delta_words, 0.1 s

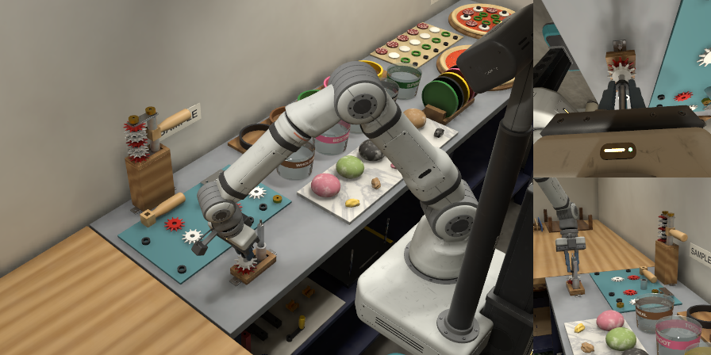R -49 1112 1100, 24 93 26, -74 0 67, 22. Base. Camera 1190, 0 63 78, 100 0 0

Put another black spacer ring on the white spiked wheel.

R right 1 down 14 tipaway 0 open 10 B500500500
